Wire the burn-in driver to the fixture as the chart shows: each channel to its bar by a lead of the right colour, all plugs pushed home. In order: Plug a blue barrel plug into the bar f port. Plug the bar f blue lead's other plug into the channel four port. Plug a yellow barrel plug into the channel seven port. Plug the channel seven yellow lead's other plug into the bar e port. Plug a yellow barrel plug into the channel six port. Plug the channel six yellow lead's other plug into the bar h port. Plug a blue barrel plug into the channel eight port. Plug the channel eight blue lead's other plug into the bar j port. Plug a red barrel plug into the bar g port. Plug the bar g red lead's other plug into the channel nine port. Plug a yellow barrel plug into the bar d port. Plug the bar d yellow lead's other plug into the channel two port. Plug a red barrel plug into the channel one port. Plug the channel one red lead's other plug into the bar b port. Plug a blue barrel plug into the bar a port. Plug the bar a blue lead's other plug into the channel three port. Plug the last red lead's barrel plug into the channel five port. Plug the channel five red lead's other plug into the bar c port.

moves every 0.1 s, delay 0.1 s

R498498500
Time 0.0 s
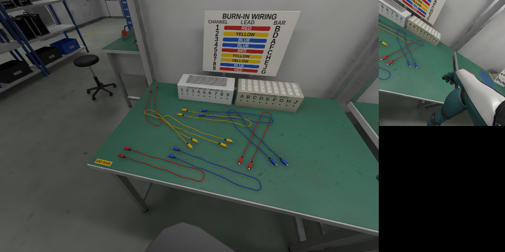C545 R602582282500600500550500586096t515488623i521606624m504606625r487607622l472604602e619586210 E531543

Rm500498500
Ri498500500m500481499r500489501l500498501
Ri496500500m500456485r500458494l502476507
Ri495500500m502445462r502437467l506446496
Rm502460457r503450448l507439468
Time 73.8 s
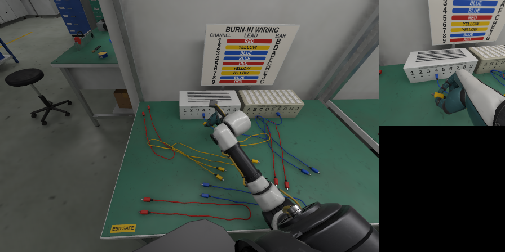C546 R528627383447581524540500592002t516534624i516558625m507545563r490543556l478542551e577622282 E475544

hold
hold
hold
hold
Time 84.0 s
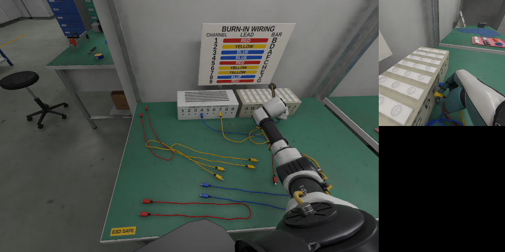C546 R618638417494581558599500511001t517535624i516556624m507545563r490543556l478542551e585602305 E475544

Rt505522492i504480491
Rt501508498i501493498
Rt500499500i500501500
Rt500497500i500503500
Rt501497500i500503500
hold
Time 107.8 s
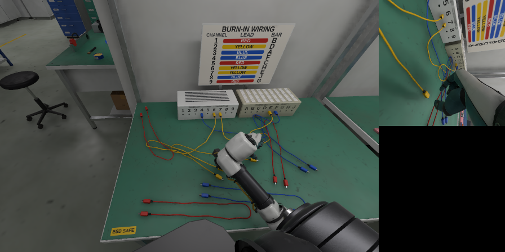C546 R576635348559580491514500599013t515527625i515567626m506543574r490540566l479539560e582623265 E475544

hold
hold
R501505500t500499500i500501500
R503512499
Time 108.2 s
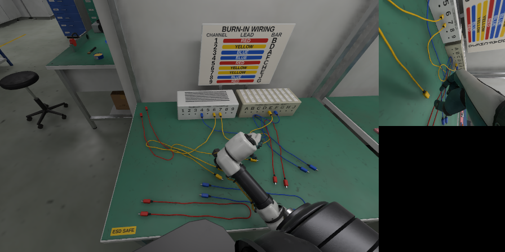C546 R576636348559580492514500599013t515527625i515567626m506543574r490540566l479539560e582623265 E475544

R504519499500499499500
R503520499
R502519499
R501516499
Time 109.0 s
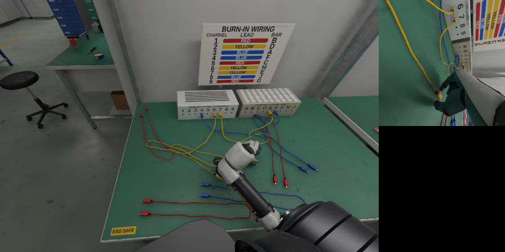C546 R578647348560580492513500599015t515526625i515568626m506543574r490540566l479539560e582624259 E475544

hold
Rt501502500i500498500
Rt501507499i501494499l500500499
Rt501509498i501492498m500500497r500500497l500500497
Rt501508498
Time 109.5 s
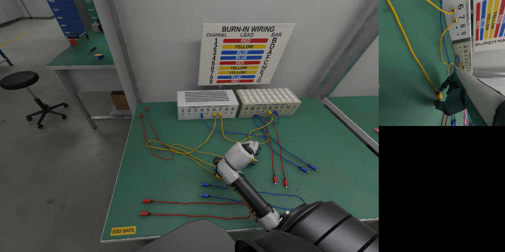C546 R577647348560580492513500599007t515531624i516563625m506543573r490540565l479539559e582624259 E475544

Ri500496499m500500497r500500497l501500497
Rm500500497r500500497l501500498
Rm500500497l500500498
Rt500502500m500500497r500500497l500501498
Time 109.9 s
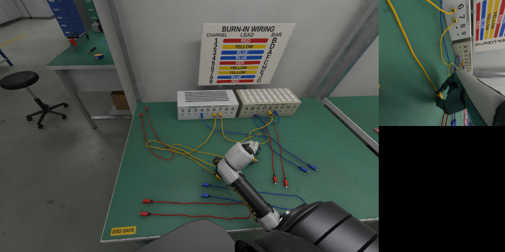C546 R577648348560580492513500599003t516534623i516560624m507543569r491540561l479539555e582624259 E475544

Rt500503500i500498500m500500497r499501498
Ri500497499m500500497l500501498
Rt500504499i500496499m500501498r500501498
Rt500505499i501495499m500501498r500501498l500501498
hold
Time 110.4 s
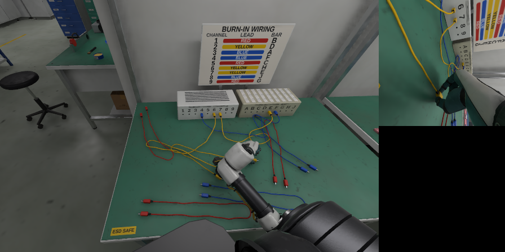C546 R577648348560580492513500599002t515535624i516560624m507544565r490541558l479541553e582624259 E475544

Ri501495499m500501498r500501499
R499495500501501500500t501510497i501491497m500500499r500501499
R499489500503502500500t501513496i502488496m500500499
R499479500506503499500t501513495i502487495r499501499
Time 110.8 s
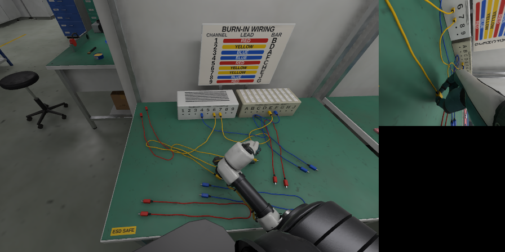C546 R577646348560580492514499599001t515536624i516559624m507545563r490542557l478541552e582624259 E475544

R499469501507504497500t501514495i502485495l500501499
R498461507504500497500t501515495
R496458519497493497500
R495464529490484497500t502516494i503484494
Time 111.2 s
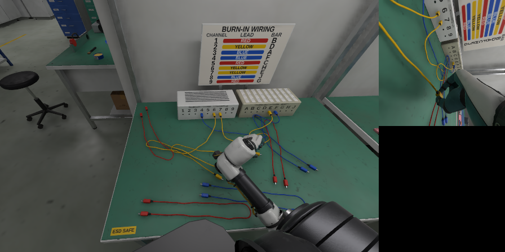C546 R577633352562578497513493599000t515536624i516559625m507545563r489543556l478542551e583623266 E475544

R494475535484478497500
R494486536480474498500t502518493i503482492
R494492536479473499500t502520492i503480491
R495496534480471500500t503522491i504478490
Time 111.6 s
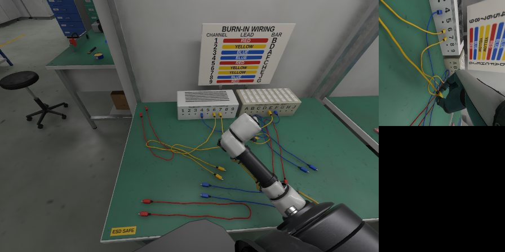C546 R575626367566575499477522595000t515536623i516558624m507545563r489543556l478542551e588615282 E475544

R495497532481470501500
R497498530482470503500
R498499530483469505500
R499499528485468507500
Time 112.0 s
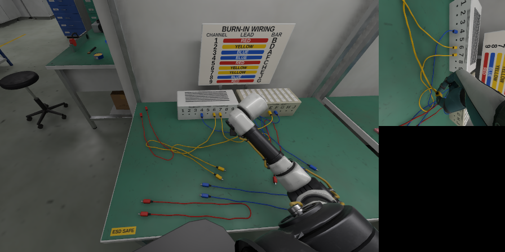C546 R574626379562578507441541569000t514537623i520558625m507545563r489543556l478542551e592605294 E475544

R499499525487467509500
R501498522490469511500t506521492i500478490
R502498518493472513500
R502498512495477512500
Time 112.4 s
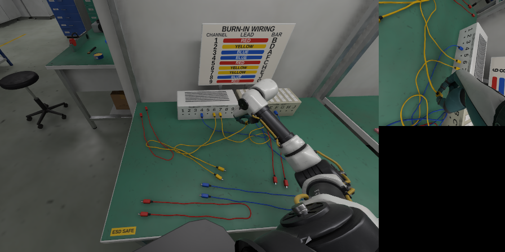C546 R574626388545587517414538534000t515536624i516558625m507545563r489543556l478542551e597595301 E475544

R501498507497481511500
R500499503499487507500
hold
R499499499500498501500
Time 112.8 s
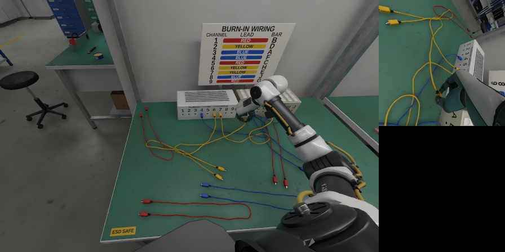C546 R574627390535591522407531519000t517536624i516558625m507545563r489543556l478542551e599591303 E475544

R499498499500500501500
hold
hold
R500499498
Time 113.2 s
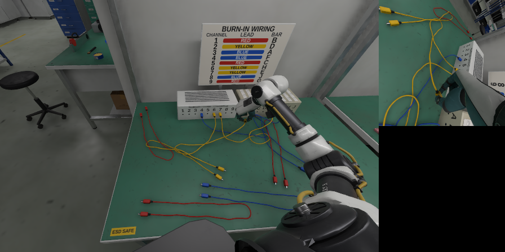C546 R574627390534591522407530519000t517536624i516558625m507545563r489543556l478542551e599590303 E475544

hold
hold
B500499500
Rt501522490 B499496500
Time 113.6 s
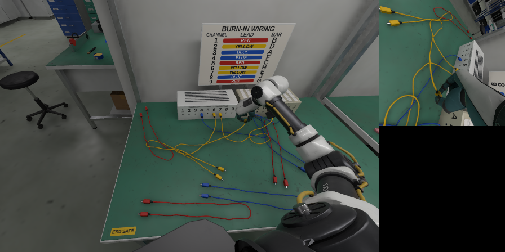C546 R574627390534591522407530519000t517536624i516558625m507545563r489543556l478542551e600590302 E475544

B496491499
B494485499
B492479499
B491474499
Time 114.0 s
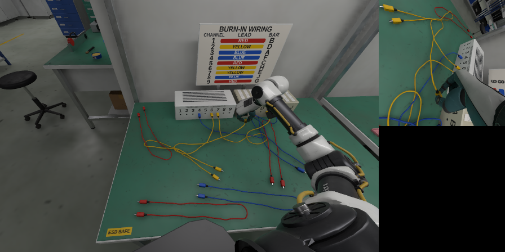C546 R574627390534591522407531519000t517537623i516559625m507545563r489543556l478542551e601590303 E475544

B489469498
B488466498
Rt500521491 B486463498
B485461497
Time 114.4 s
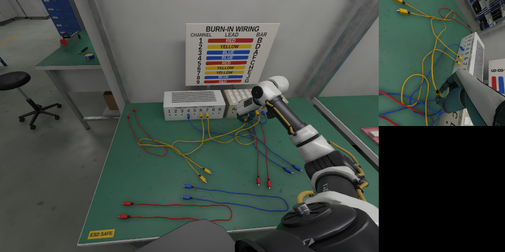C546 R574627390534591522407530519000t517537623i516559625m507545563r489543556l478542551e600590302 E475544

B485459497
B485458497
B484458497
B484458498
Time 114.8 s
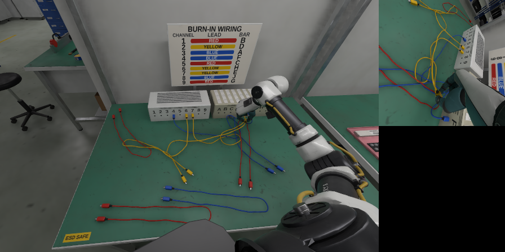C546 R574627390534591522407530519000t517537623i516559625m507545563r489543556l478542551e599590302 E475544

B485460498
B487463498
B488465497
B489470498
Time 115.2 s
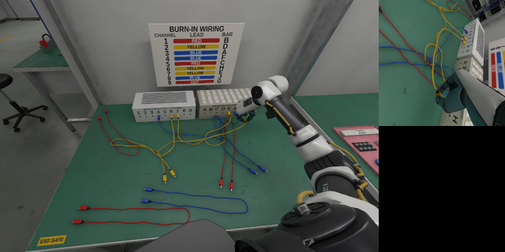C546 R573627390534591522407530519000t517537623i516559625m507545563r489543556l478542551e599590302 E475544

B490474498
Rt499521492 B492478499
B494484499
B496490499
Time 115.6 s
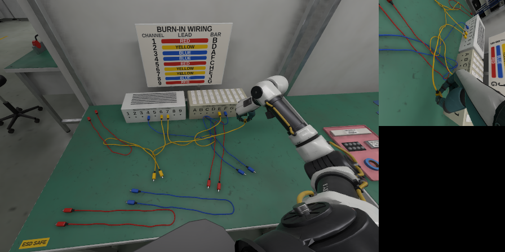C546 R573627390534591522407530519000t515537624i516559625m507545563r489543556l478542551e598590302 E475544

B498495500
hold
Rt503521491
hold
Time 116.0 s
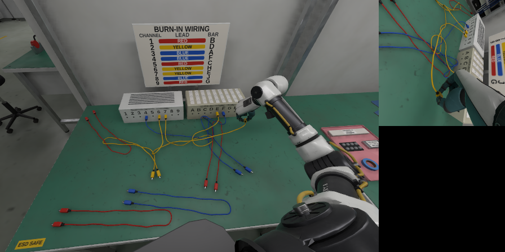C546 R573627390534591522407531519000t514537624i516559625m507545563r489543556l478542551e599590302 E475544

hold
hold
hold
R499498499500499500500
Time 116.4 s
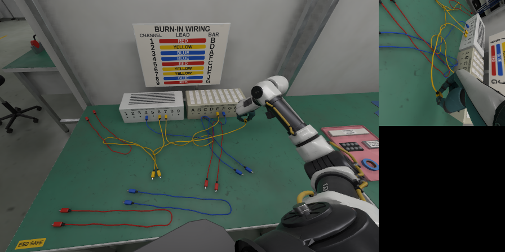C546 R574627390534591522407530519000t514537623i516559625m507545563r489543556l478542551e599590302 E475544

R499497500501494500500
R499497501502488501500
R500496505505482503500
R500495509508477506500
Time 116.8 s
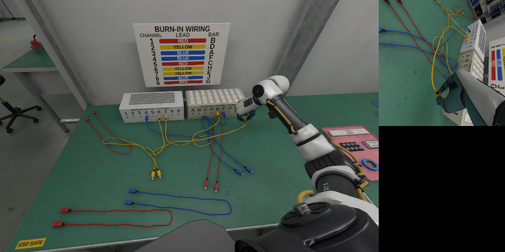C546 R573626391529591529404528507000t514537623i516559625m507545563r489543556l478542551e600589303 E475544

R499496515512475510500
R499499520515475513500t504521492
R499509525516483515500
R498518528515493516500
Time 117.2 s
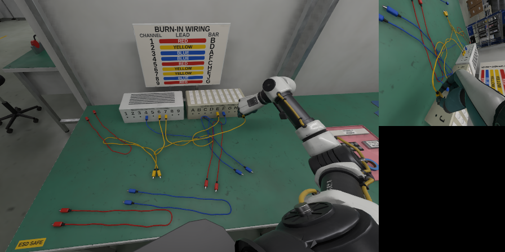C546 R572627400503586550403514481000t514537624i516559625m507545563r489543556l478542551e600587305 E475544

R497524525511502514500
R497523520507506509500
R498518513503507505500
R498512507502506503500t505521491
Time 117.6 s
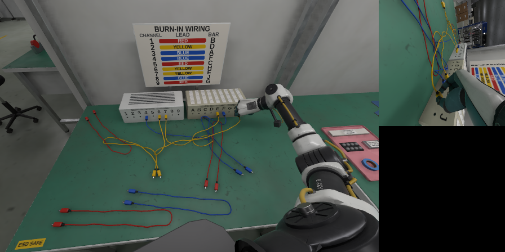C546 R571636409493581559401501486000t514537624i516559625m507545563r489543556l478542551e593592307 E475544

R499504502
hold
hold
hold
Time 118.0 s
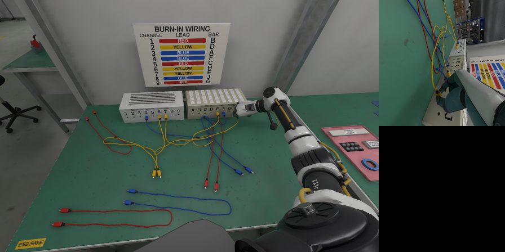C546 R571638410494580560401500489000t516537624i516559625m507545563r489543556l478542551e593593307 E475544

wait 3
R500497498
hold
R500497498
hold
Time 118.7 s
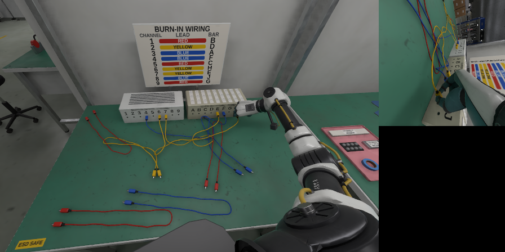C546 R571638410494580560401500489000t516537624i516559625m507545563r489543556l478542551e593593307 E475544

hold
hold
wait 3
R499498498t501521492
hold
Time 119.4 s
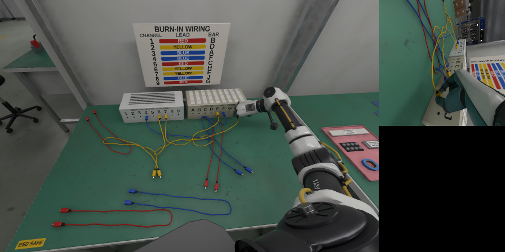C546 R571638410494580560401500489000t516537624i516559625m507545563r489543556l478542551e593592307 E475544

hold
hold
hold
hold
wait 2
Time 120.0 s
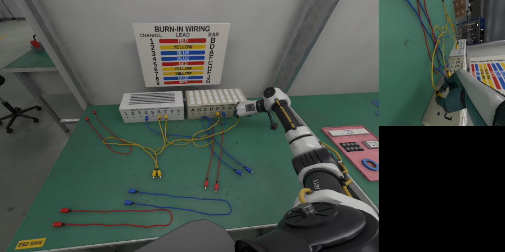C546 R571638410494580560401500489000t516536624i516558625m507545563r489543556l478542551e593593307 E475544

hold
hold
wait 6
R500499501500497500500
R499499503500494500500
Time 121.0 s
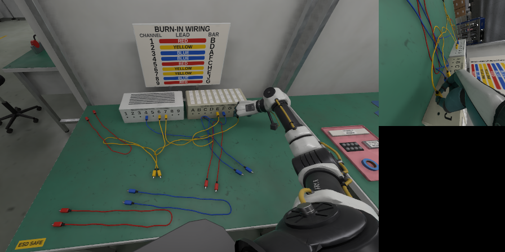C546 R571638410492580560401500487000t516536624i516558625m507545563r489543556l478542551e593592308 E475544

R498498504500494501500
R498498503
R498498502
R499498502
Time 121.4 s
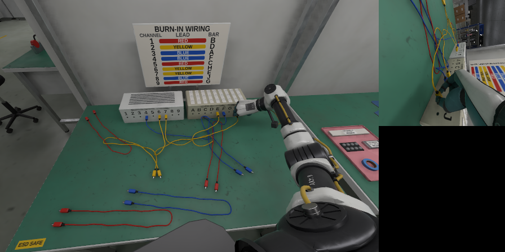C546 R570638412489580559401499483000t516536624i516558625m507545563r489543556l478542551e588592311 E475544

R499497502500500499500
R499497502
R499497502
R499497502
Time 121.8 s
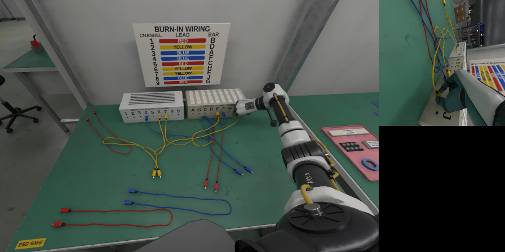C546 R570638413490580559401500483000t516536624i516558625m507545563r489543556l478542551e586592313 E475544

hold
hold
hold
R500498501500497500500t502525488i505474487
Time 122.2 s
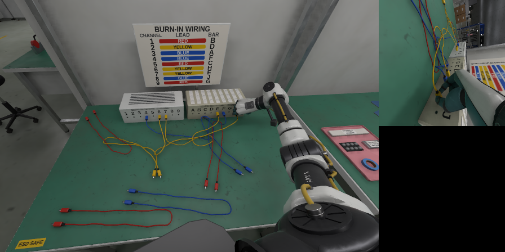C546 R570638414490580559401500483000t516536624i516558625m507545563r489543556l478542551e586591314 E475544

R501498502500494500500t502530485i506470483
R500497504501493500500t502531485i506469483
R499497504501494500500
R498498505i506469483
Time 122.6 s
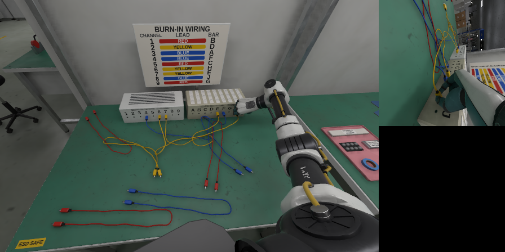C546 R571638415485580558403500475000t517537624i516558624m507545563r489543556l478542551e581588320 E475544

R498498505500498500500
R498498505
R497498505
R497498505
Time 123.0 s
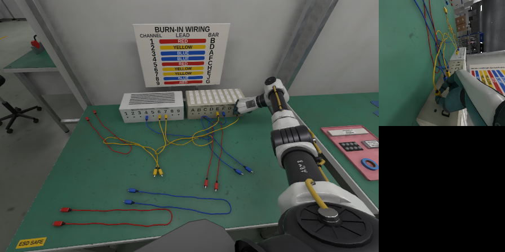C546 R571638416483580557404499473000t517537624i516558624m507545563r489543556l478542551e578585324 E475544

R498498504
R500498501501504499500
R499498498501507499500
R498498496501508500500
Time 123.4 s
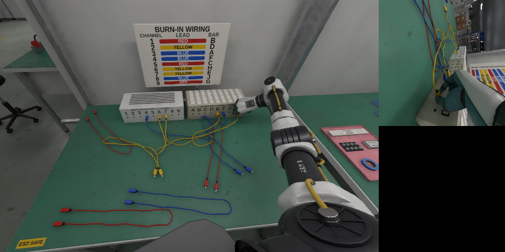C546 R571638416486581558403500477000t517537624i516558624m507545563r489543556l478542551e581588320 E475544

R498498496501507501500
hold
hold
hold
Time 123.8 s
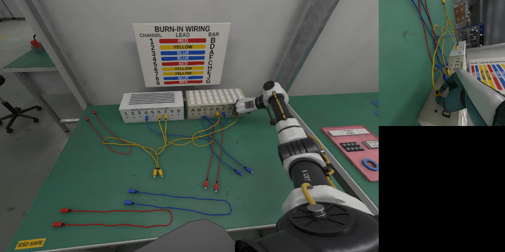C546 R570638415489580559401499483000t516537624i516558624m507545563r489543556l478542551e584591315 E475544

hold
hold
R499497497
R499497496
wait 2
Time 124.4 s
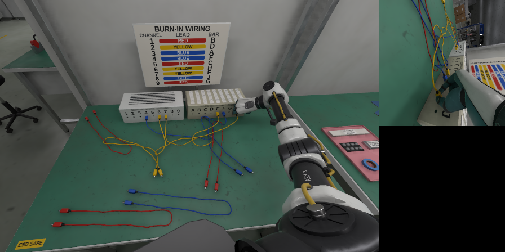C546 R570638414489580559401499483000t516537624i516558624m507545563r489543556l478542551e585591314 E475544

Rt501524489i504475488
Rt500508497i501491497
Rt500499500i499501500
Rt500497500i499503500
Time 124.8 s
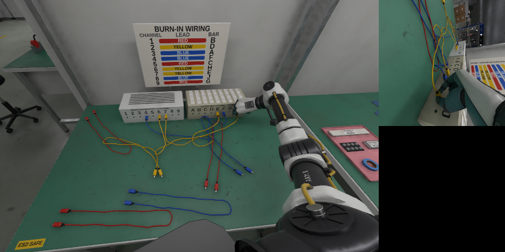C546 R570638414489580559401499483001t515536624i516559625m507545563r489543556l478542551e585591314 E475544

Rt501497500i500503500
hold
Rt500498500m500500501
Rt499497500m500499505r500498504l500500503
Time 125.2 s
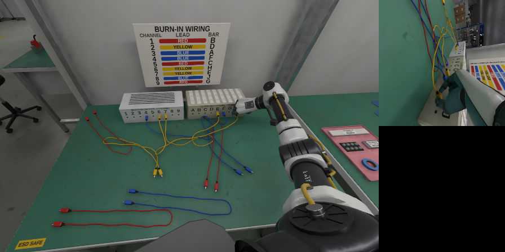C546 R570638414489580559401499483006t516532624i516562625m507545563r489543556l478542551e585591315 E475544

Ri499501500m500499504r500499504l501498505
Rm500499507r500499507l501497506
Ri500501501r500499505l500499503
Rm499500505r500499505l500500502
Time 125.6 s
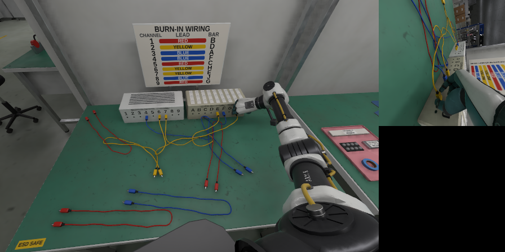C546 R570638414489580559401499483008t515530624i515563625m507543571r490541563l478540557e585591315 E475544

R500498498i500501500r500500502l500500502
Rm500500502r500500502
Rt500500501
Rm500500501
R499494496500499499500t500498500i500502500l501499501
R500488492500497499500
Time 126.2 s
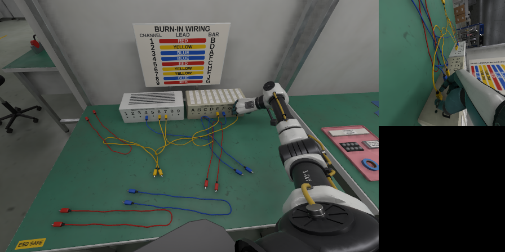C546 R570637414489580559402500482010t515529625i515565625m506543574r490540566l478539559e585591314 E475544

R500481486498496496500t500498500
R499476479495495492500
R495476473490499486500
R490480467485505481500
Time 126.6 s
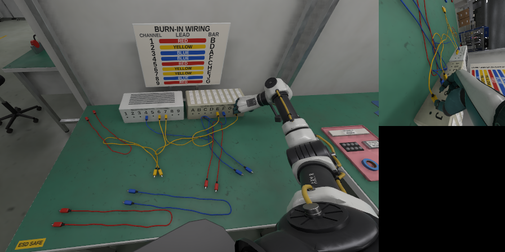C546 R570630407495584553403508477012t515527624i516566625m506543574r490540566l479539560e591590311 E475544

R487486465484513478500
R485493466486522478500
R484499467489529479500
R485502468493534483500
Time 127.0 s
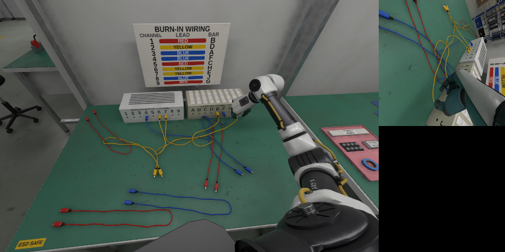C546 R567627393532589533406534498012t515527625i516566625m506543574r490540566l479539560e590596307 E475544

R486503470497536487500
R488504472500537490500
R489505473502538493500
R490505475505537495500
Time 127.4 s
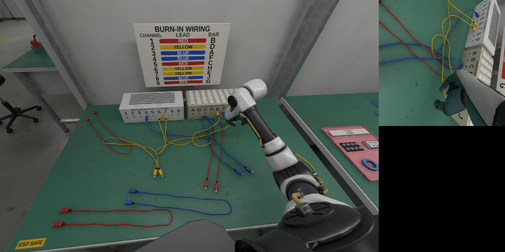C546 R563629382555583509422547542012t515527625i516566625m506543574r490540566l479539560e581608302 E475544

R492505476507537496500
R493504477508537497500
R494504478508537497500
R495503480510537498500
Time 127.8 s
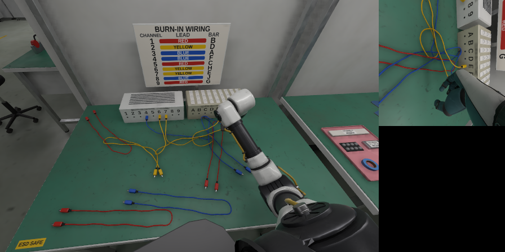C546 R561631372558581489455543578012t515527625i516566625m506543574r490540566l479539560e571617296 E475544

R496503481511536497500
R497503482512536497500
R497503483513536496500
R497502485514535495500
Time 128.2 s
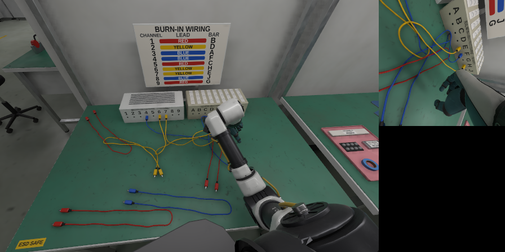C546 R560633365551583475500529596012t515527625i516566625m506543574r490540566l479539560e560624290 E475544

R496501485514533493500
R496500485513529491500
R496500486512523489500
R496500490509516488500
